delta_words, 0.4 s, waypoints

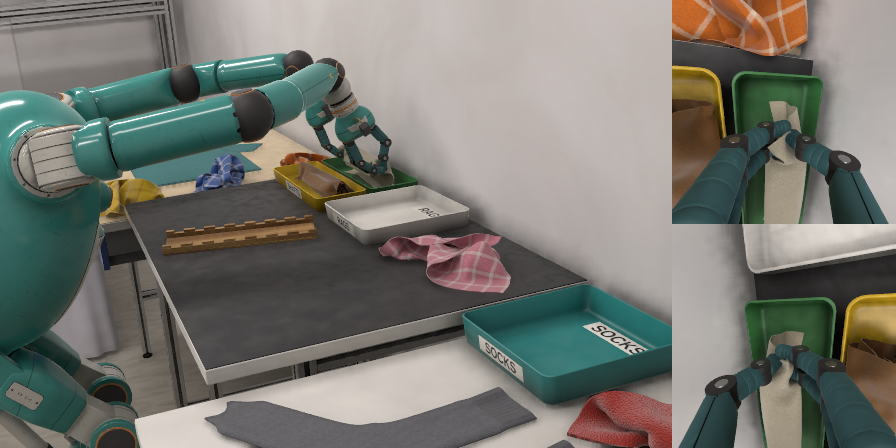R 56 436 1771, 40 91 15, -85 42 -32, 0, tips 0 -10 145, 12 -1 145, -12 5 147. L -12 435 1959, 39 91 14, 85 -42 32, 0, tips 0 9 145, 12 -1 146, -12 -5 147. Base. Camera 498, -2 30 95, 100 8 0

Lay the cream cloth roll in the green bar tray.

R right 7 down 7 away 2 tipaway 0t500522488i500485491m500481490 L right 8 down 7 away 2 tipaway 0t500477487i500514492m500519490 B500500500
